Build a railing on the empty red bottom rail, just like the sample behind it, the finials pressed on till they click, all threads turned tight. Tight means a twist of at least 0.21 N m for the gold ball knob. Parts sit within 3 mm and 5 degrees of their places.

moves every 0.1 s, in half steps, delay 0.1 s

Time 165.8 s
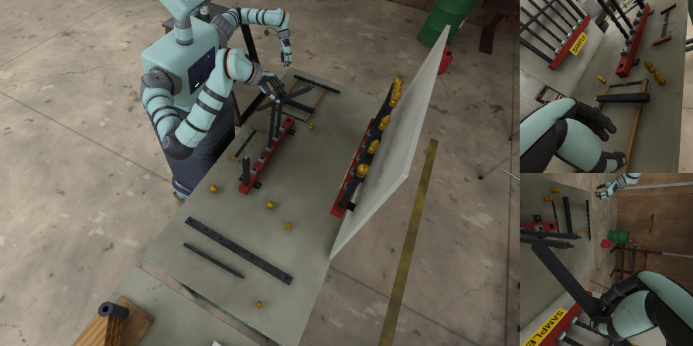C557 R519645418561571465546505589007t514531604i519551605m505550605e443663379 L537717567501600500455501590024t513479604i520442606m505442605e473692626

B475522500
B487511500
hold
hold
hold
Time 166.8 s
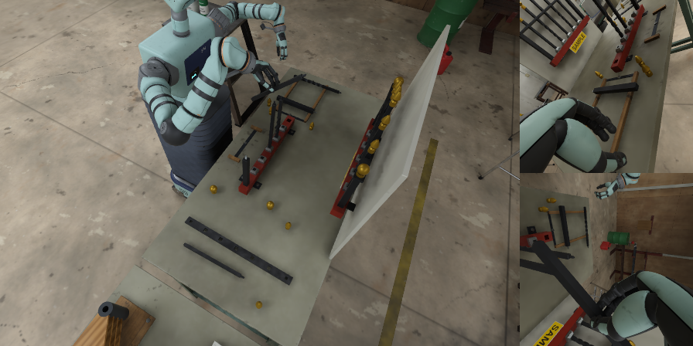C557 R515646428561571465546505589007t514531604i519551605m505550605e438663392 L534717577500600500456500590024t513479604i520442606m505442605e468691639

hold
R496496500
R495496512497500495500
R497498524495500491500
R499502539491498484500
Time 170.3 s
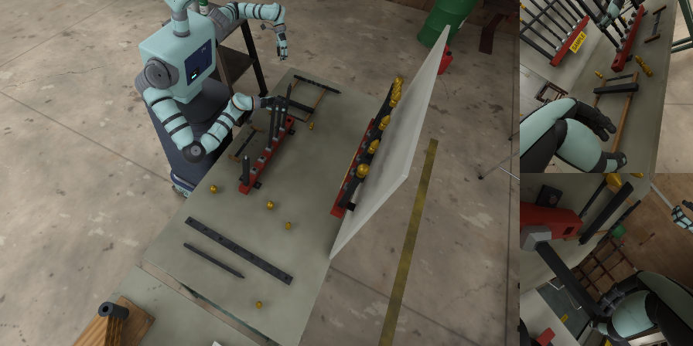C557 R534709470590502457542511590007t515531604i519551605m505550605e441713411 L534717576500600500456500590024t513479604i520442606m505442605e469691639

R496532500
R496532497e490512503
R496528497
R497520499
R497512499
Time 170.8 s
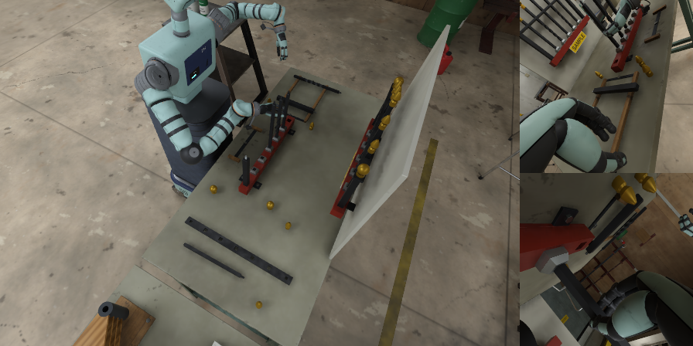C557 R534718470590502457542511590007t515531604i519551605m505550605e438718412 L534717576500600500456500590024t513479604i520442606m505442605e469691639

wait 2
Rt501514494i499492497m500493497
R497498499t500505498i500497499m500498499
Rt500499500i500501500m500501500
Rt500499500
Rt500499500i500502500m500502500
Rt500498500i500502500m500503500
Rt500493500i500506500m500506500
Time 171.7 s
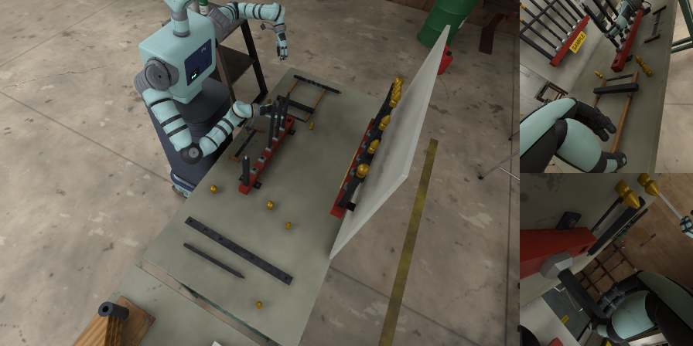C557 R533719470590502457542511590011t515529605i520553606m505551605e437718412 L534717577500600500456500590024t513479604i520442606m505442605e469691639

Rt499493500i500506500
Ri500503500
Rt499497500
Rt499499500i500499500
hold
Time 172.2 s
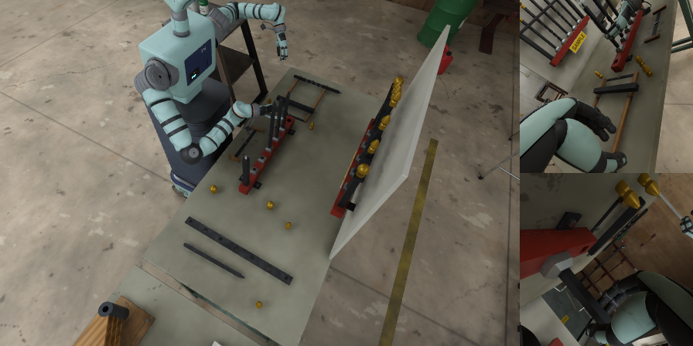C557 R534719470590502457542511590024t514522605i520558606m506557605e437718412 L534717576500600500456500590024t513479604i520442606m505442605e469691639

hold
hold
hold
hold
R485496506 L509498504500504500500t500501500i500499500m500499500
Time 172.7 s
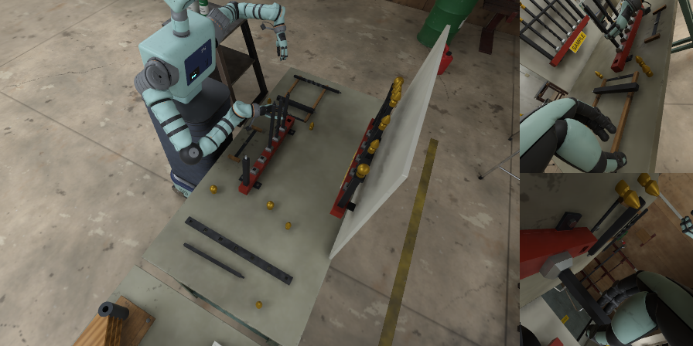C557 R534719470590502457542511590024t513521605i520558606m506557605e437718412 L534717576500600500456500590024t513479604i520442606m505442605e469691639

R470496512 L522500511500510500500t500507500i500493500m500493500
R455496509504502503500 L542504518500520500500t500508500i500492500m500492500
R445500500507506505500 L559506520500528500500
R449504482512512509500 L567510509502532499500
R456508460517518514500 L569516497501534497500
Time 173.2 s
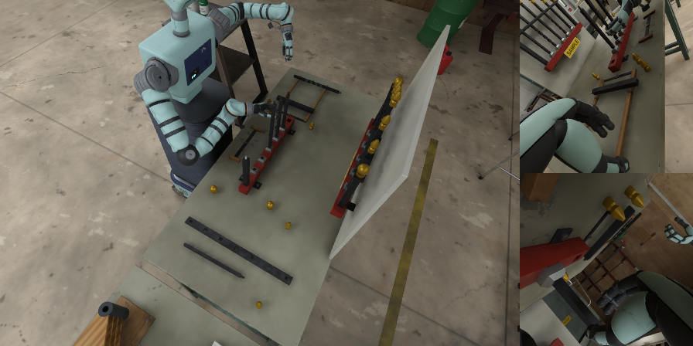C557 R525720472590506456544510589024t513521605i520558606m506557605e432722413 L543718580500600500469500595038t513486604i520435606m505435605e477690637

R461510446520522516500 L566520480499534498500
R467512439522522520500e462506489 L561522469501536497500e583508452
R468512438522522520500e465500485 L559522466501536497500e583518443
R470512437522524520500e466500487 L561522465499534498500
R470512437522524520500e466500489 L561522465501536497500
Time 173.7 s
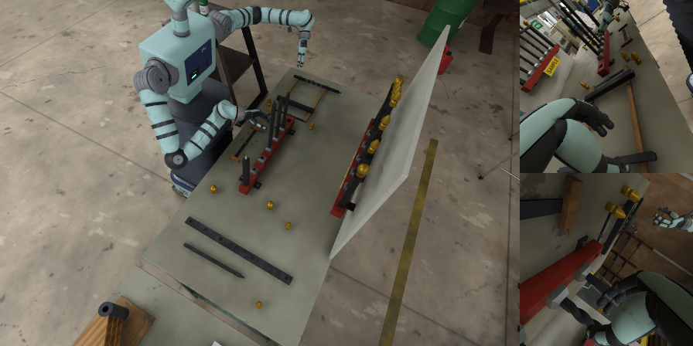C557 R514725456575532442560502580024t513521605i520558606m506557605e419724409 L564726574499600500506500600040t513487604i520434606m505434605e504691623

R467512436524524519500e466496487 L560524463501536497500
R465512435524524519500 L559522461501534497500
R460512435524522519500 L559522461501534497500
R450512434525522516500 L550526466502530499500
R445512432525524516500 L538528473502524499500
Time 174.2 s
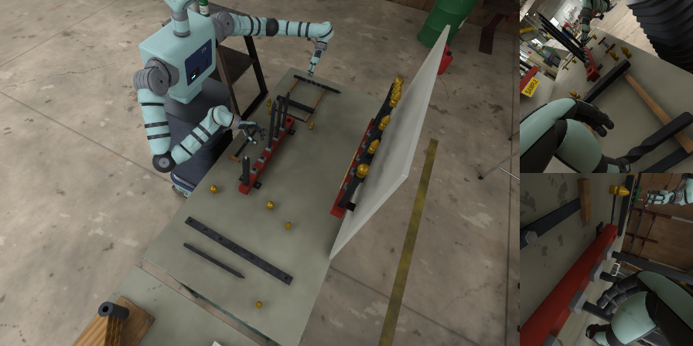C557 R505729439556556439575498566024t513521605i520558606m506557605e410723405 L580732566499600499536501593040t513487604i520434606m505434605e521694603

R441514434525524516500 L522522481503516496500
R439514433525522516500 L509516491503508496500
R437512434525522516500 L501508497
R437510434526524515500
R433506436526524515500
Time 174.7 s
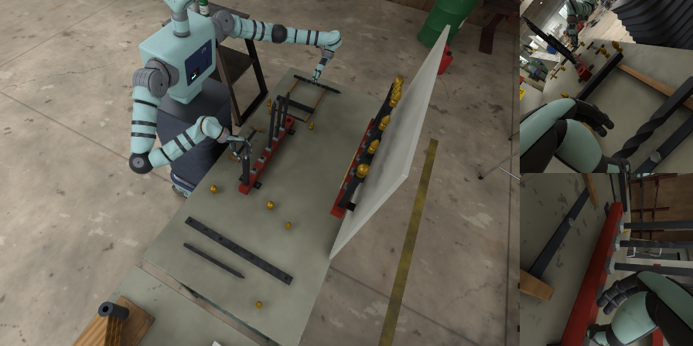C557 R488734421533577446587497548024t513521605i520558606m506557605e391714398 L586739562500600500548500588040t513487604i520434606m505434605e528692588

R427500437526522515500
R419492439527520512500
R412482443529522512500
R410476447531522511500e419388510
R411472450531518511500e424398523
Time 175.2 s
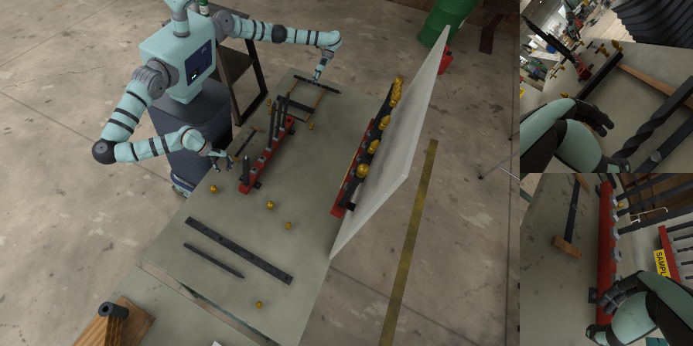C557 R467734405513593464596498528024t513521605i520558606m505557605e368690394 L586739562500600500548500588040t513487604i520434606m505434605e528693588

R414460456528516510500e430430534
R419450460527514508500e433468544 Le499500498
R425444466526510506500e443492542 Le504500498
R432442471523508505500
R450456479518506504500
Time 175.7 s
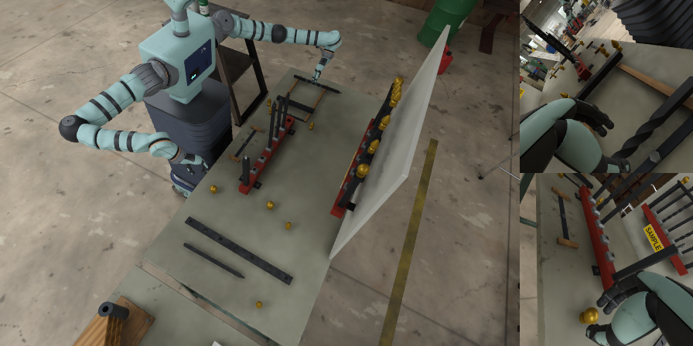C557 R442721393502600493599499514024t513521605i520558606m505557605e346675407 L586739562500600500547500588040t513487604i520434606m505434605e528692588

R467472486511502503500
R483486493
hold
hold
hold
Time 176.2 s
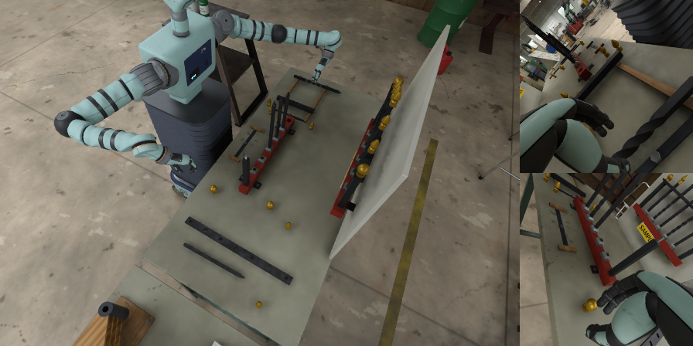C557 R436716391500600500599500512024t513521605i520558606m505557605e344675408 L586739562500600500547500588040t513487604i520434606m505434605e528692588

hold
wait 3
L497508499t500494500i500506500m500505500
L496522500
L496528502m500505500
L498530501t500497500m500501500
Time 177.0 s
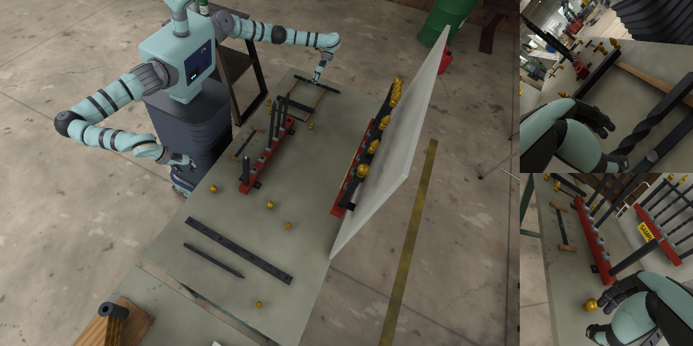C557 R436716391500600499599500512024t513521605i520558606m505557605e344675408 L585742562500600500547500588031t513482604i520439606m505438605e528694588

L498522501500502500500t501492499i499505499m500503499
L498510501t500499500i499502500m500501500
L498502501500500500500i500499500
Lt499503500i500498500
hold
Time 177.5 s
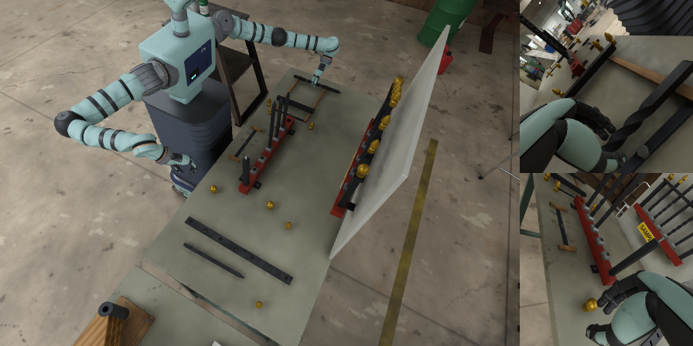C557 R436716391500600499599500512024t513521605i520558606m505557605e344675408 L586747562500600500548500588026t513479604i520441605m505440605e528695585

Lt500501500
Lt500498500i500503500m500502500
Lt500496500i500505500m500505500
Lt500496500
Lt500496500i500505500m500505500
Lt500497500i500505500m500505500
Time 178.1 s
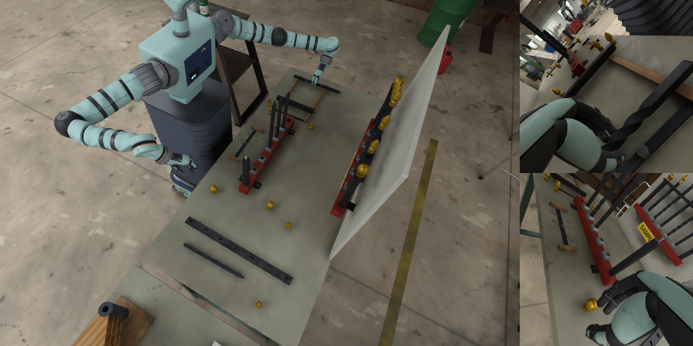C557 R436716391500600499599500512024t513521605i520558606m505557605e344675408 L586747562500600500548500588019t513477604i520445605m505445605e528695585

Lt500497500i500505500m500505500
Lt500497500i500505500m500505500
Lt500498500i500500499m501500500
R499498503 Lt500495499i499503499m500502499
Lt501489496i499505498m500505497
Lt502484494i499508497m499508496
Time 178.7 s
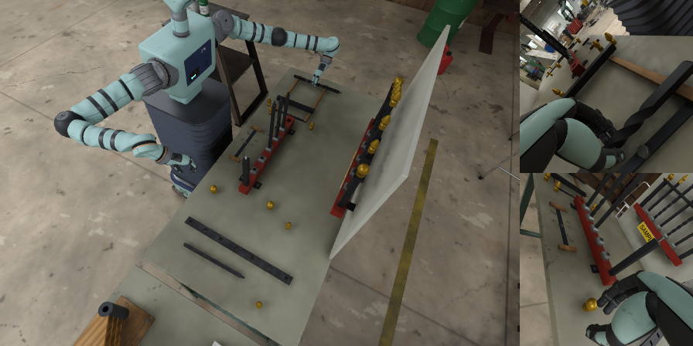C557 R436716391500600499599500512024t513521605i520558606m505557605e344675408 L586747562500600500548500588013t513474605i520449605m506449606e528695585

Lt501486495i499508497
Lt501486495i499508497
hold
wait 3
L496492502
hold
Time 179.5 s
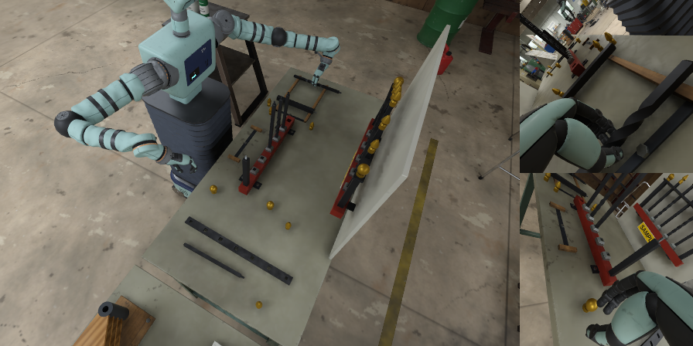C557 R436716391500600499599500512024t513521605i520558606m505557605e344675408 L586747562500600500548500588010t513473604i520450605m505450605e528695585

L497494499
hold
hold
Lt503486495
hold
hold
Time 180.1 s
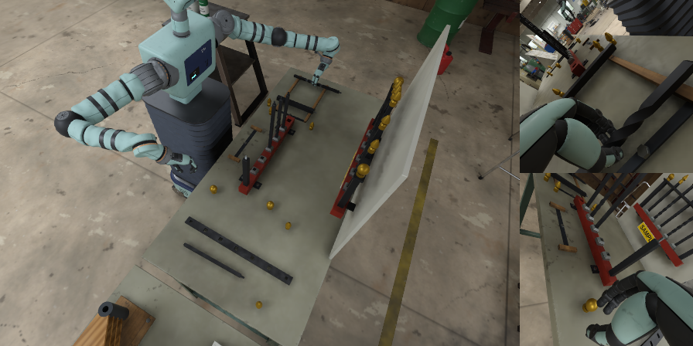C557 R436716391500600499599500512024t513521605i520558606m505557605e344675408 L586747562500600500548500588010t513473604i520450605m505450605e528695585

hold
Lt501486495
Lt500486495
hold
hold
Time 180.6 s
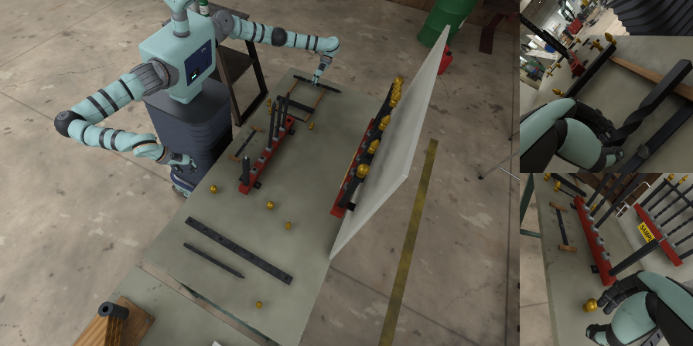C557 R436716391500600499599500512024t513521605i520558606m505557605e344675408 L586747562500600500548500588010t513473604i520450605m505450605e528695585

hold
L498486501
L498474501
L499454503
L502432504
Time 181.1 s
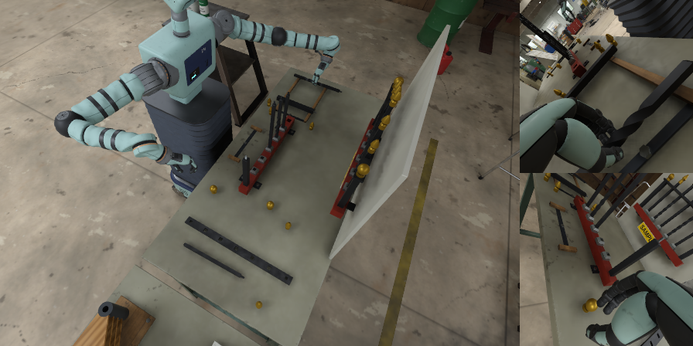C557 R437716391500600499599500512024t513521605i520558606m505557605e344675408 L586744562500600500548500588010t513473604i520450605m505450605e528694586

L510412506
L514402508
L510394506
L504392500
L493400495
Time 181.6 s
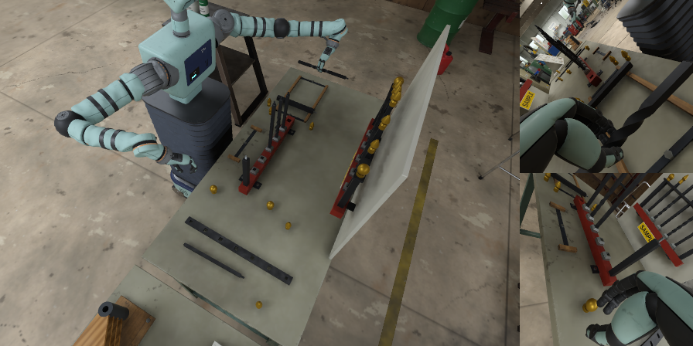C557 R436716391500600499599500512024t513521605i520558606m505557605e344675408 L589722563500600500548500588010t513473604i520450605m505450605e531683587

L481412494
L479434495
L482458496
L490480499
L496492500
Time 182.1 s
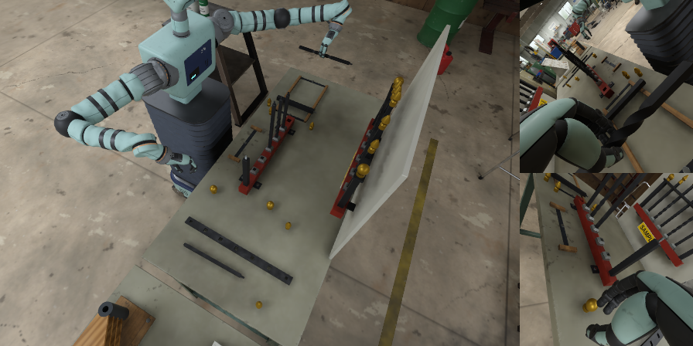C557 R436716391500600499599500512024t513521605i520558606m505557605e344675408 L586702562500600500548500588010t513473604i520450605m505450605e530674591

hold
hold
hold
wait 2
L496496500
hold
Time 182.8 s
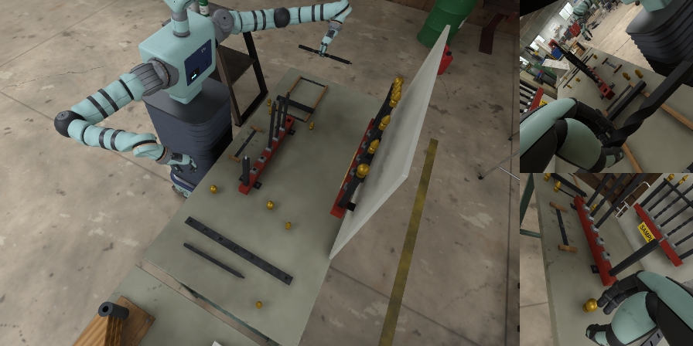C557 R436716391500600499599500512024t513521605i520558606m505557605e344675408 L586701562500600500548500588010t513473604i520450605m505450605e530674592

hold
hold
B500494500
B500482500
R494500494502502499500 L494492494 B499470500
B499460500
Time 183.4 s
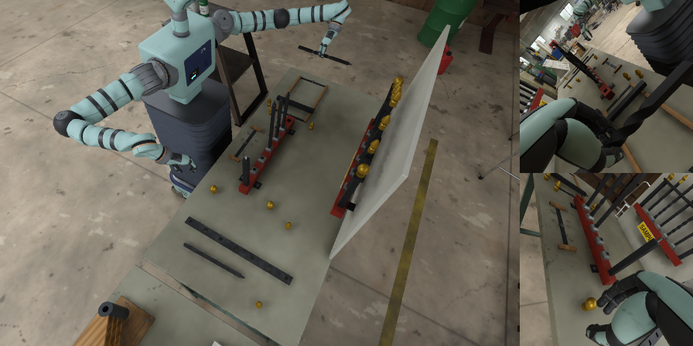C557 R436716390500600499599501512024t513521605i520558606m505557605e342675405 L585702561499600499548501588010t513473604i520450605m505450605e529674589

B499450500
B499443500
B499439500
B500437499
B500438499
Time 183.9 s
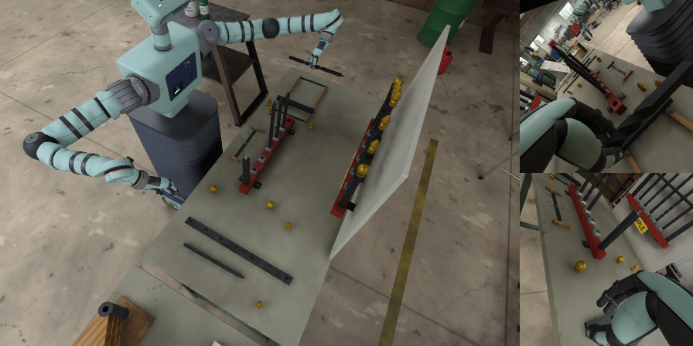C557 R421717364500600500599500511024t513521605i520558606m505557605e329675381 L570701534500600500548500588010t513473604i520450605m505450605e515674564

R498498501 B499441500
B499447500
B499455500
B500466500
B500477500
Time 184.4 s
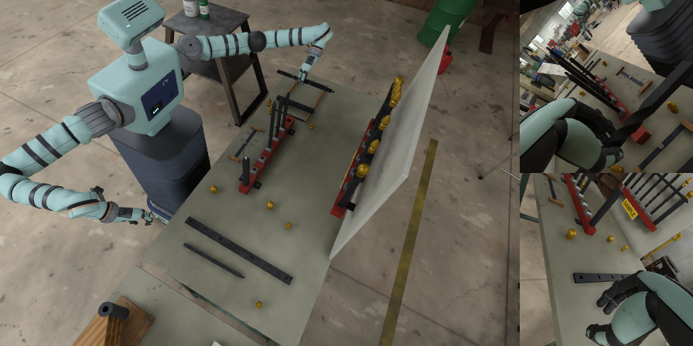C557 R404717335500600500599499511024t513521605i520558606m505557605e312675352 L553701505500600500548500588010t513473604i520450605m505450605e498674535

B500489500
hold
hold
L497496504
hold
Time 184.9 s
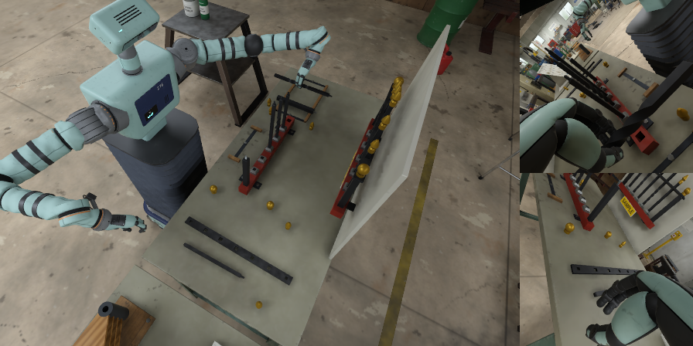C557 R403716332500600500599500511024t513521605i520558606m505557605e311675349 L552702503500600500548500588010t513473604i520450605m505450605e497674532

hold
hold
hold
hold
L493486495498498496500
